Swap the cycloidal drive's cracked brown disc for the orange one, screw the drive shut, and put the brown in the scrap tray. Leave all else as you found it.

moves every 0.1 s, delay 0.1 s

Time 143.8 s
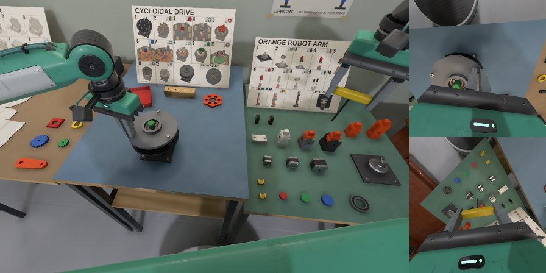C550 R581569330500600500417500556071e652544279 L449598332500600500401500513007e363551293

L500499498500444500500
L500499498500444500500
L500499498500444499500e501496500
L500499499500444499500
L500499499500447500500
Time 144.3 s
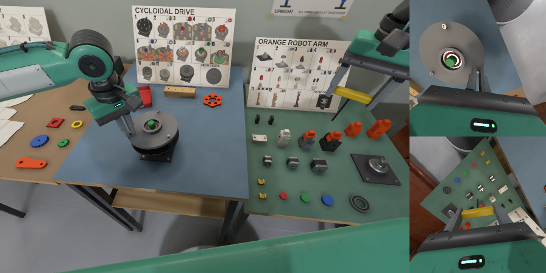C550 R581569330500600500417500556071e653544279 L448598332500600500433500426007e363549293

L500500499500457500500
L500500499500471500500e500497500
L500499499501485499500
hold
L500499499500499500500
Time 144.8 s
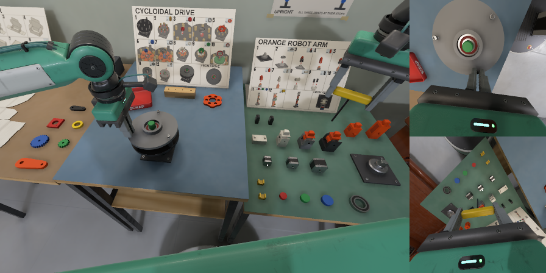C550 R581569330500600500417500556071e653544279 L448598332500600500495500400007e363547293

hold
hold
L500499499500501500517
hold
hold
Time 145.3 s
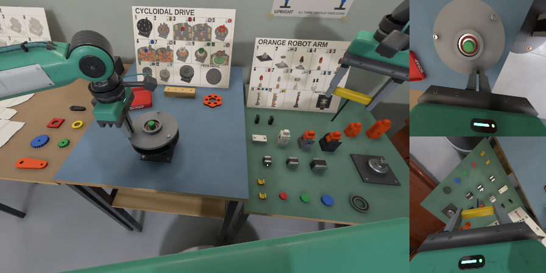C550 R581569330500600500417500556071e653544279 L448598332499600500495500400017e363547293

hold
hold
hold
L500493499
L500486499500502500500
L500482499500511500500
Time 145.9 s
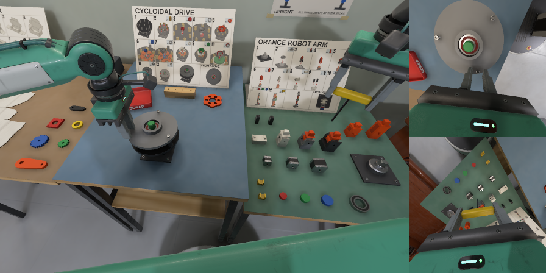C550 R581569330500600500417500556071e653544279 L449596332499600500495500400024e363547293

L500482499500523500500
L500485499500534500500
L502488499500541499500e501498501
L503491500500543500500e503498503
L504491501501544500540e505500505
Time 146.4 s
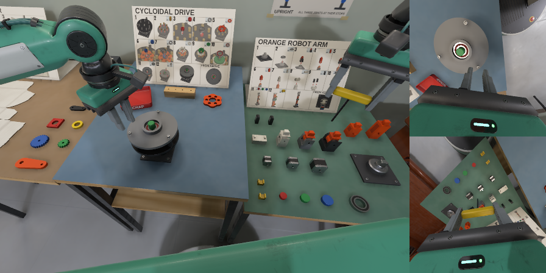C550 R581569330500600500417500556071e653544279 L449588333500600500442500418024e364545294

L506492501500544500540
L507494501500544500533
L507495501500544500500
L507496501500544500500
L508497502500544500500e508502508
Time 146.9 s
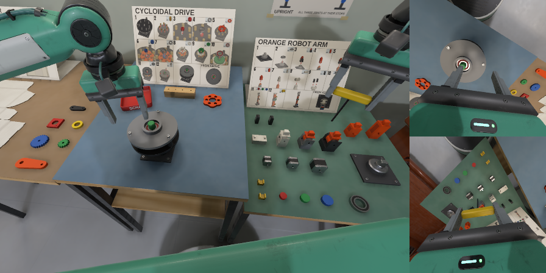C550 R581569330500600500417500556071e652544279 L453585334500600500401500490070e367546297

L508498502500544500500
L509498502500544500500
L509499502501544500500
L509500502501544500500
L508501501500543500500e509505508
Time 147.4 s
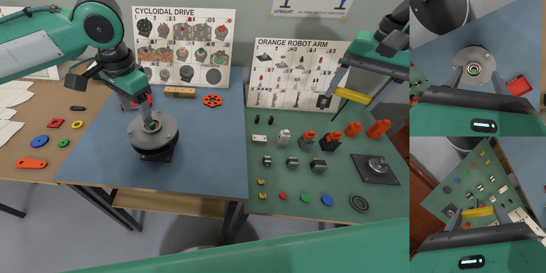C550 R581569330500600500417500556071e652544279 L458585335501600500426500568070e372548302

L507501501500542500500e509502507
L507503501500540500500e507497505
L505504501500535500500e504492502
L502504500500529500500e502496501
L501505499501522500500
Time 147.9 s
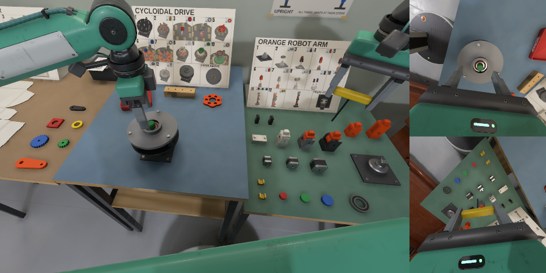C550 R581569329500600500417500556071e652544279 L462586336500600499491501600070e375548304

L500506499501515500500
L499505499500508500500
L499504499
hold
hold
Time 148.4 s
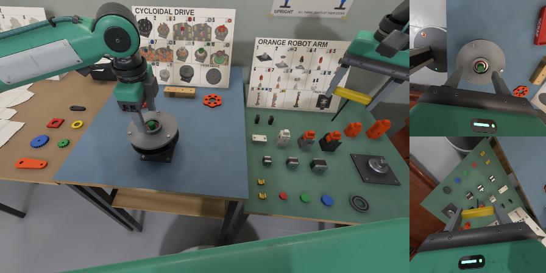C550 R581569330500600500417500556071e652544279 L462589336500600499510501599070e375549305

hold
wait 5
L500505503
L501510506501500500500
L501516504
L500519501
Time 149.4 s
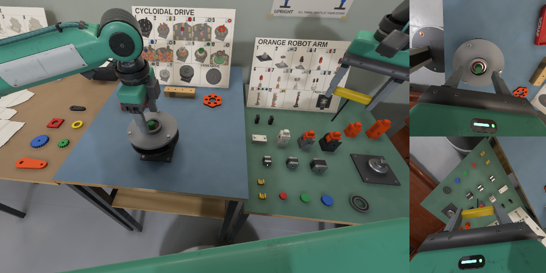C550 R581569330500600500417500556071e652544279 L463593338500600500510500599070e376551305

L499516499
L499509499
L499503499
L499501499
L499500499500500500460
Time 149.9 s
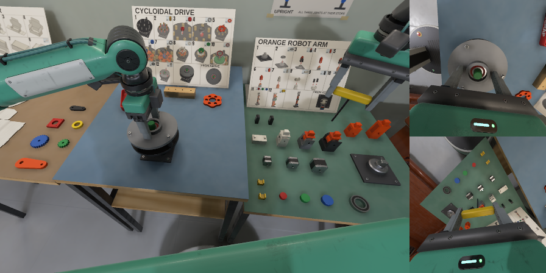C550 R581569330500600500417500556071e652544279 L463599339500600500510500599070e376555305

L499499499500500500460
L500499499500500500460
L500499499500500500490
L499499499500500499490
L499499498501500499490
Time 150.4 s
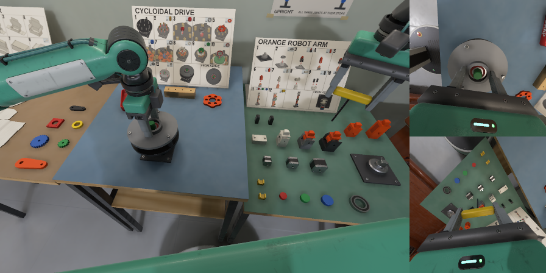C550 R581569329500600500417500556071e652544279 L463599339500600500510500599055e376555306

hold
L499500499500500500500
hold
hold
hold
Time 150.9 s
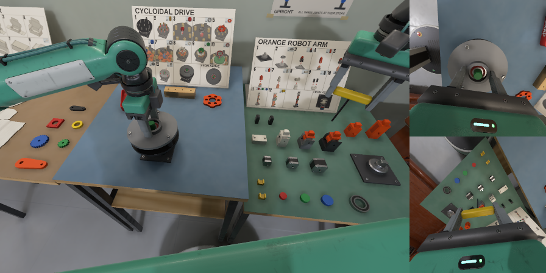C550 R581569330500600500417500556071e652544279 L463599338500600500510500599055e375555305

L499498499
L499496499
L500494499
L500492499
L499491499
L499490499
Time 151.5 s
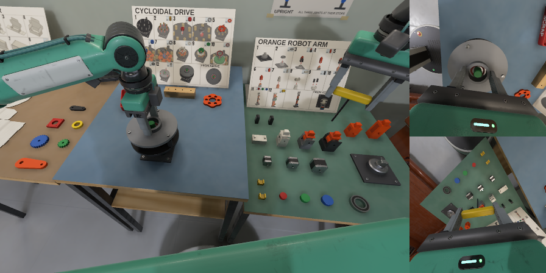C550 R581569329500600500417500556071e652544279 L463597338500600500510500599055e376554305

L499486499
L500482499e501488500
L500483498
L499487498
L499493499
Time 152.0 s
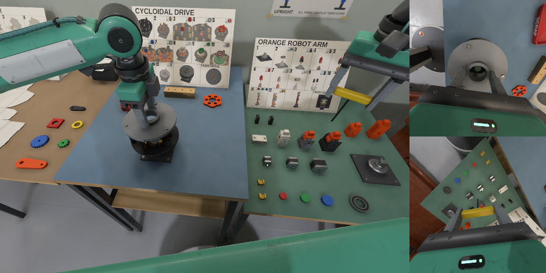C550 R581570329500600500417500556071e652544279 L463589338500600500510500599055e376549305

hold
hold
L492499500
L483499501
L469499502
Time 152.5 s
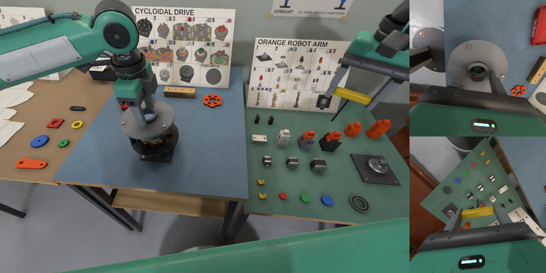C550 R581570329500600500417500556071e652544279 L461588339500600500510500599055e375549305

L457500503
L450503504
L448507505
L449514505e474508470
L453522504e477509471
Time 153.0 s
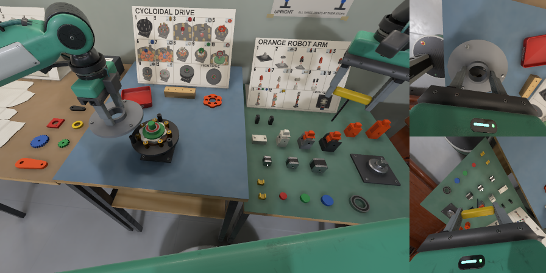C550 R581569330500600500417500556071e653544279 L436591342501600500510500599055e361553292

L459529504
L467535503
L477536502
L485535500
L491531500
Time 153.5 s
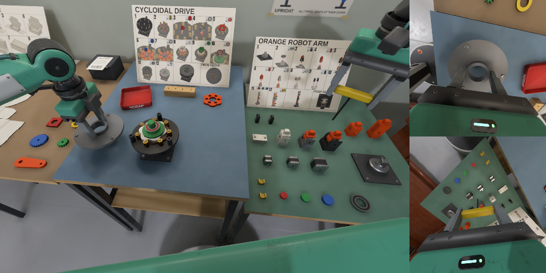C550 R581568330500600500417500556071e653544279 L418608344501600500510500599055e352559279

L496527500
L498522499
L499517499
L500510499
L500505499e500499500
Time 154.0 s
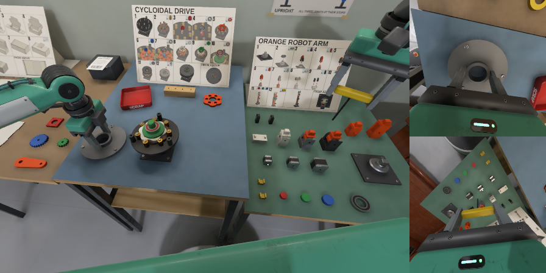C550 R581568330500600500417500556071e652544279 L416622344500600500510500599055e350565277

hold
L500500499500500500515
hold
hold
L499500499
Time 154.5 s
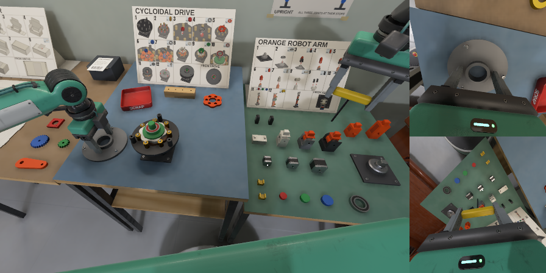C550 R581570330500600500417500556071e653544279 L416624344500600500510500599070e351566277

hold
L500499499
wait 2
L500493499
L500484499
L501471499
L503459499
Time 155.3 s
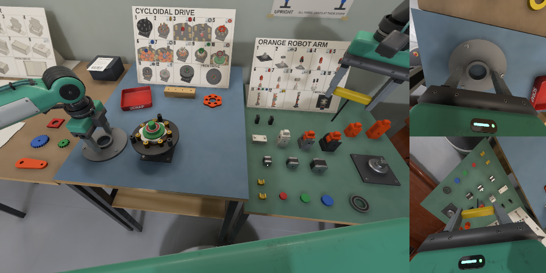C550 R581569330500600500417500556071e653544279 L416621344500600500510500599070e350565277

L508453498
Re499500502 L514451497500500500466e507480511
L522454496e511480517
L530459496e515481521
L538469495
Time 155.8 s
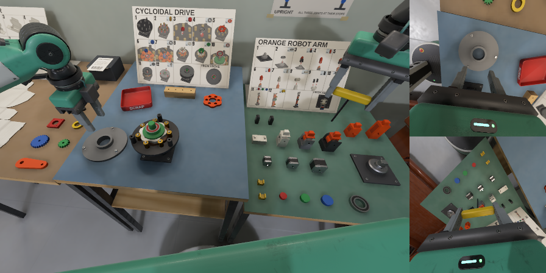C550 R581570330500600500417500556071e653544279 L422597344500600501510499599040e353556281

L544477494
L546485494
L545493493
L541498494
L536501495e522496521
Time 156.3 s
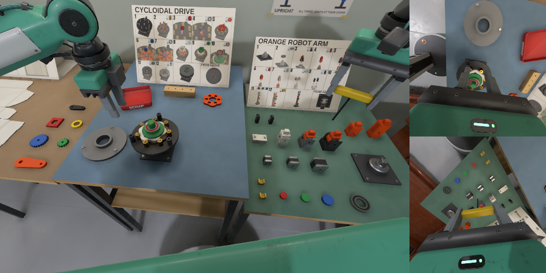C550 R581569330500600500417500556071e652544280 L448584340500600500510500599036e368548299

L530504496e519496517
L524506496
L516509497
L510511498
L504509498
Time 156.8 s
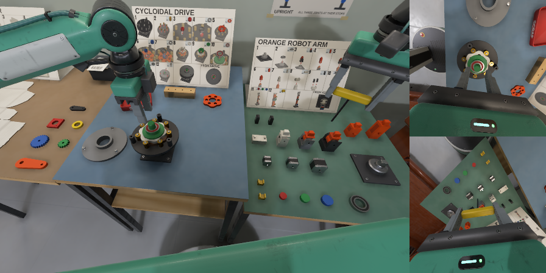C550 R581570330500600500417500556071e652544279 L462588339500600500510500599036e375548305

L501505498
L499502499
hold
hold
hold
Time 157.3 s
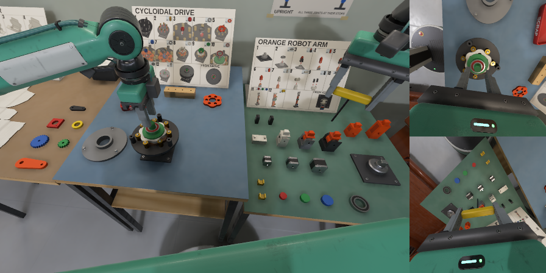C550 R581569330500600500417500556071e652544279 L463591339500600500510500599036e376550305

L499504498500501500500
L499509498
L499512499
L500513499
L500510499
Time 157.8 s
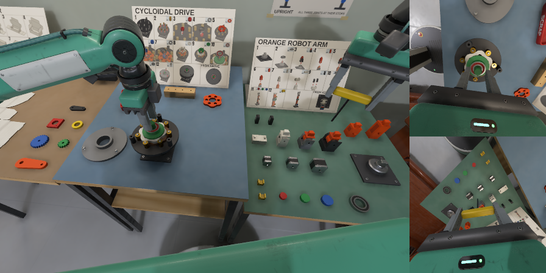C550 R581569330500600500417500556071e652544279 L463595338500600500511500599036e376552305

L499505499
L499502499
hold
hold
L499499499500500500464
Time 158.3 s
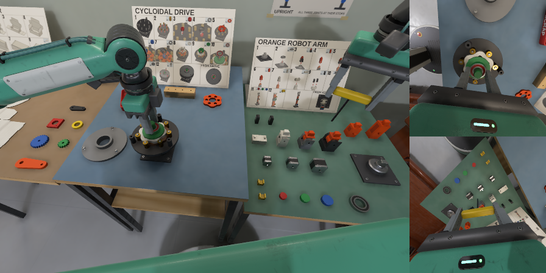C550 R581569330500600500417500556071e652544279 L463598338500600500511500599036e375554305

hold
hold
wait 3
L499498499
L499496499
L499494499
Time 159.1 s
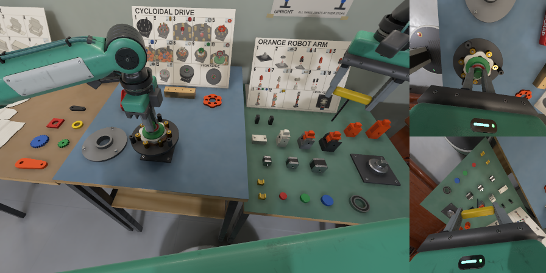C550 R581569329500600500417500556071e652544279 L463598338500600500511500599019e376554305

L500493499
L500492499
L499490499
L499488499
L499488498
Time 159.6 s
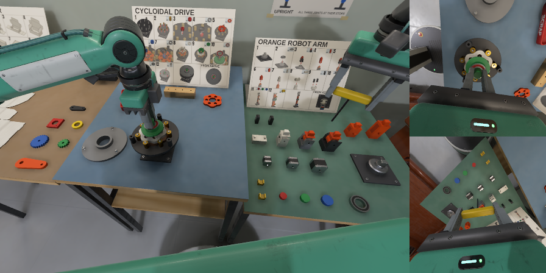C550 R581569329500600500417500556071e652544279 L463594338500600500511500599019e376552305

L499489498
L499491499
hold
hold
hold
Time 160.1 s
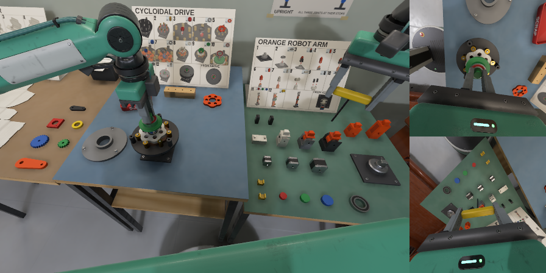C550 R581569330500600500417500556071e652544279 L463590338500600500511500599019e376550305

L503499504
L508499510
L516499520
L522499529e528496518
L526499535
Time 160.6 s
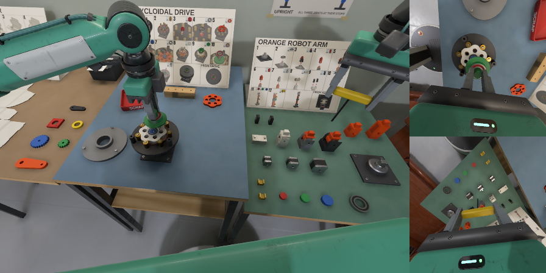C550 R581569330500600500417500556071e653544279 L467590344500600500511500599019e381550309

L528499537
L528504537
L527511536
L522521529
L516529522
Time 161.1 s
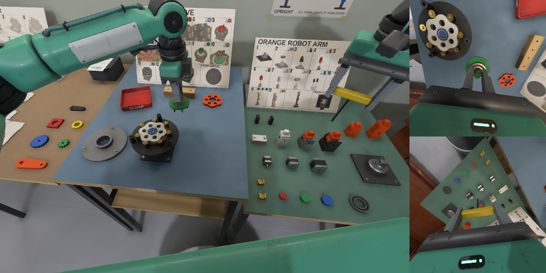C550 R581569329500600500417500556071e652544279 L482592364500600499511501599019e400550319

L510532514e515515506
L505530507e508513503
L502527503
L501524501501500500500
L500518500
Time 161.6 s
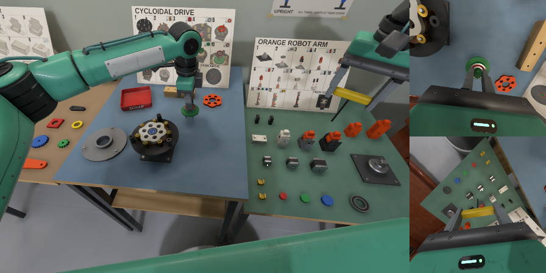C550 R581569329500600500417500556071e652544279 L488609371500600500511500599019e408558322

L499514500
L499508499
L499504499
L499502499
L499501499500500500517
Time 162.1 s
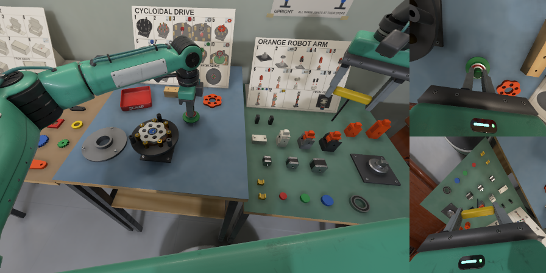C550 R581569329500600500417500556071e652544279 L488616371500600500511500599019e408562322

hold
hold
hold
hold
hold
L499492499
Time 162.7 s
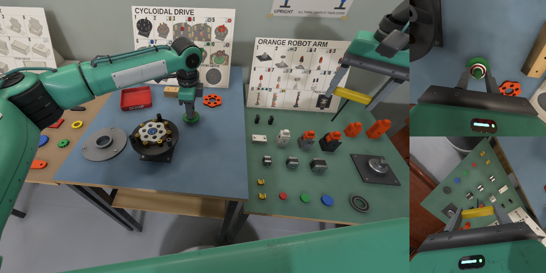C550 R581569329500600500417500556071e652544279 L488617371500600500511500599036e408562322

L499484498
L498473497
L497464494e498479499
L491459486
L485462477500500500540
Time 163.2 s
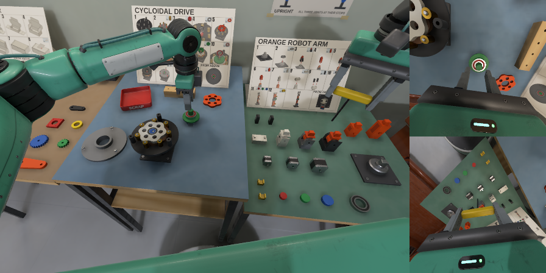C550 R581569329500600500417500556071e652544279 L487603370500600500511500599036e407556322

L478471469500500500540
L475481463500500500540
L474489462499500500526
L476495464
L478500467
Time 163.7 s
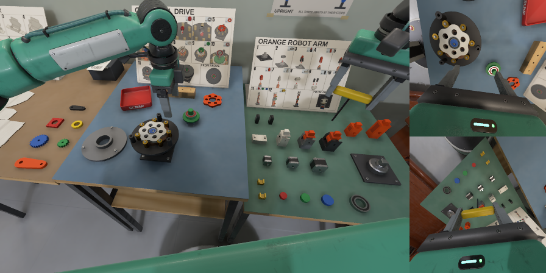C550 R581569329500600500417500556071e652544279 L475592353500600501511499599085e392550315

L480502470e476502486
L483505475e479501487
L487507480
L491509486
L495510492
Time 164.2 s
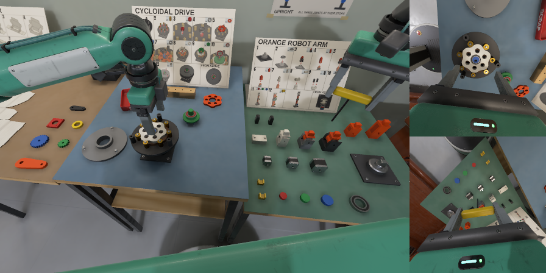C550 R581569330500600500417500556071e652544279 L466594339500600501511499599085e379551308

L497509496
L498506498
hold
hold
hold
L500504499
